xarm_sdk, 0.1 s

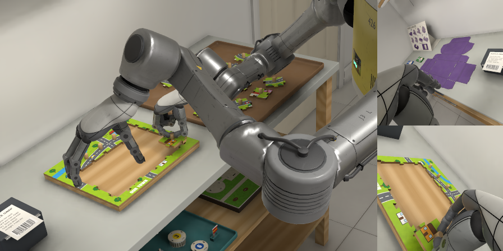R 566 -246 861, 1 -1 -100, 95 -30 1, 0, tips 18 39 122, 19 63 124, 7 48 74, -11 44 66. L 694 223 1111, -1 0 -100, -97 -26 1, 104, tips 9 10 133, 25 -112 135, 6 -113 135, -11 -113 131. Base. Camera 570 1200 1764, -3 -85 -52, -99 9 -10
right.set_servo_cartesian([565.7, -246.0, 861.4, 179.5, 0.2, 72.5])
right.set_gripper_position(3)
right.move_thumb(17.7, 38.8, 122.4)
right.move_index(18.6, 63.1, 124.1)
right.move_middle(6.9, 47.7, 73.9)
right.move_ring(-11.0, 44.5, 65.6)
left.set_servo_cartesian([694.2, 223.0, 1111.2, 179.7, 0.1, -75.0])
left.set_gripper_position(850)
left.move_thumb(8.8, 9.9, 133.1)
left.move_index(24.9, -112.4, 134.9)
left.move_middle(6.5, -112.6, 135.3)
left.move_ring(-11.3, -113.2, 131.3)
base.move(0.0, 0.0, 0.0)

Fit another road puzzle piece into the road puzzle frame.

right.set_servo_cartesian([606.2, -208.3, 861.4, 179.2, -0.1, 72.5])
right.set_gripper_position(0)
right.move_thumb(17.6, 42.2, 121.4)
right.move_index(18.7, 59.6, 122.7)
left.set_servo_cartesian([694.2, 223.1, 1111.2, 179.7, 0.1, -75.0])
